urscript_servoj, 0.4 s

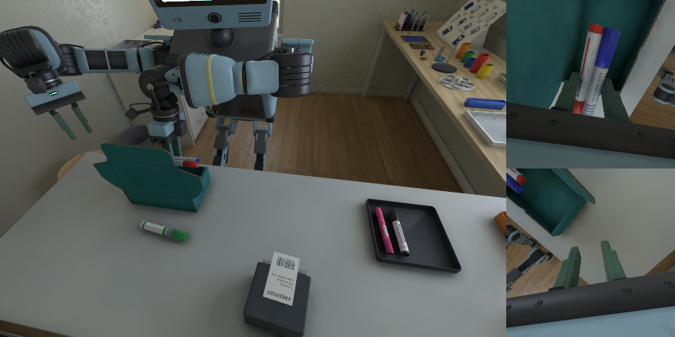R joints 139 62 -78 102 106 -95 -10, 523 -306 986, 17 25 -95, 82 -58 -1, 30. L joints 145 3 -95 89 97 -86 -3, 507 -58 910, 22 1 -97, -97 -3 -22, 33. Torso joints 278. Base. Camera 945 262 1359, -69 -14 -71, -18 98 -2
servoj([2.4308, 1.0736, -1.3690, 1.7784, 1.8513, -1.6550, -0.1813]) # right
rq_move(185) # right
servoj([2.5239, 0.0608, -1.6659, 1.5553, 1.6878, -1.4948, -0.0604]) # left
rq_move(179) # left
set_torso([0.278])
set_base([0.000, 0.000, 0.0000])

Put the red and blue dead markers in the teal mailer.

servoj([2.4399, -0.0305, -1.7072, 1.4561, 1.6185, -1.4453, -0.0714]) # left
rq_move(255) # left
